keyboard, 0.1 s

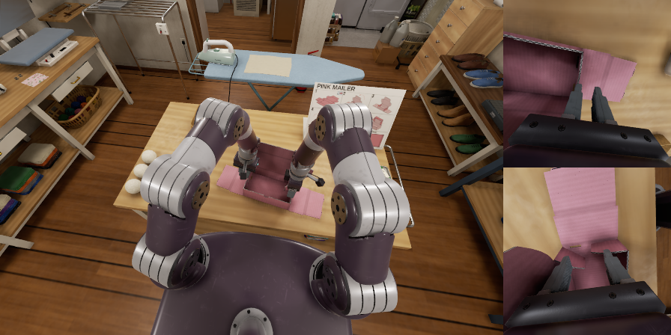R 175 770 389, 0 100 1, -30 1 -95, 60. L -32 759 457, -10 99 3, -94 -11 32, 21. Base. Camera 845, 0 84 54, 100 0 0

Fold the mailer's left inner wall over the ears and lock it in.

R> x1 L> a19 r2 w6 l1 x2
